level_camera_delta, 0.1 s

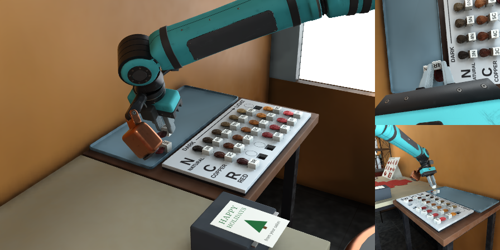R -69 513 980, 18 90 40, 90 1 -43, 21. Base. Camera 589, -1 46 89, 100 3 0

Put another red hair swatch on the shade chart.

R575499482500566499490 B500500500
